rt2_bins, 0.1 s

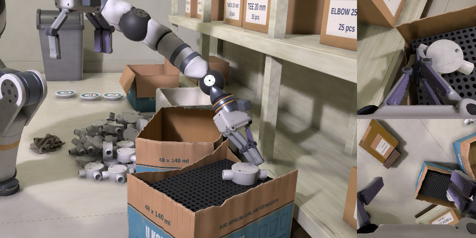R 468 24 467, 0 0 -100, 0 100 0, 120. L 755 326 204, 66 -12 -74, -39 -90 -20, 0. Camera 1083 -551 584, -52 80 -29, 84 55 2

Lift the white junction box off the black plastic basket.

0 128 128 128 128 128 128 0 125 120 127 137 134 118 255
